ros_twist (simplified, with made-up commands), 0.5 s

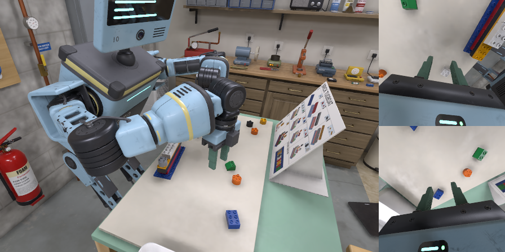R 556 -198 157, 0 -1 -100, 37 93 0, 44. L 445 29 113, 0 0 -100, -97 -24 0, 44. Base. Camera 648 -690 571, -30 80 -52, 93 37 3

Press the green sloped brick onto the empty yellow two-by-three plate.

right_twist: {linear: {x: 0.015, y: 0.119, z: -0.069}, angular: {x: 0.00, y: 0.00, z: 0.69}}
right_gripper: {position: 0.044}
left_twist: {linear: {x: 0.147, y: 0.167, z: -0.031}, angular: {x: 0.00, y: 0.00, z: 0.19}}
left_gripper: {position: 0.044}
cmd_vel: {linear: {x: 0.000, y: 0.000}, angular: {z: 0.000}}
